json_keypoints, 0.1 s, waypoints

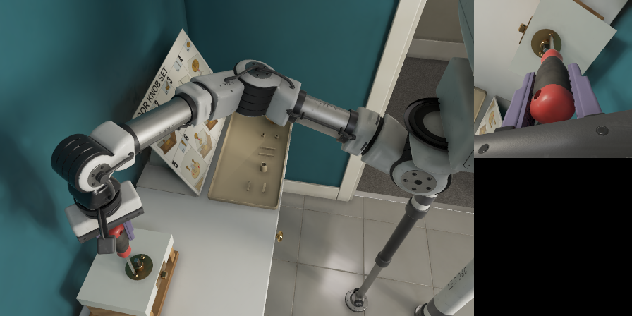R 783 243 282, 4 -1 -100, 73 68 2, 33. Base. Camera 492 546 926, 13 -63 -76, -98 -19 -1
{"arm": {"points": [778.6, 244.1, 402.4, 763.7, 224.5, 282.0, 802.2, 260.6, 282.9]}, "base": [0.0, 0.0, 0.000]}

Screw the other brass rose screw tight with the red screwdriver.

{"arm": {"points": [779.7, 245.2, 400.4, 762.2, 236.6, 280.0, 804.2, 249.2, 281.0]}, "base": [0.2, 0.4, 0.000]}
